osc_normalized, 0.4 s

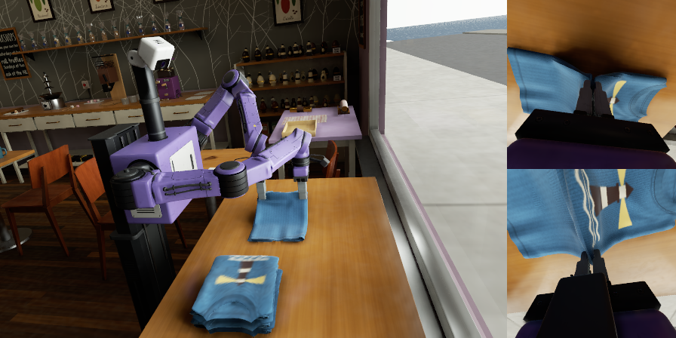R 525 106 883, 0 0 -100, 0 100 0, 11. L 371 107 884, 1 0 -100, -1 100 0, 7. Base. Camera 643 -1049 1444, -23 91 -35, 97 20 -11

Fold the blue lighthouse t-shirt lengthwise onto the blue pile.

[0.002, 0.001, 0.168, 0.000, 0.000, 0.000, 0.88, 0.000, -0.001, 0.169, 0.000, 0.000, 0.000, 0.88, 0.000, 0.000, 0.000]
